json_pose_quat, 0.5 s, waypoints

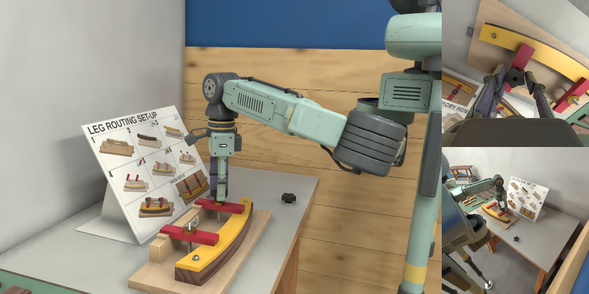R 532 262 103, 0 0 -100, -62 78 0, 39. Base. Camera 58 1019 424, 52 -82 -23, -84 -53 2
{"arm": {"position": [0.532, 0.262, 0.103], "rotation": [0.001, 0.331, -0.944, 0.002], "gripper": 0.039}, "base": [0.000, 0.000, 0.000]}

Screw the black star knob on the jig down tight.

{"arm": {"position": [0.533, 0.263, 0.103], "rotation": [-0.001, -0.031, -1.000, -0.002], "gripper": 0.054}}
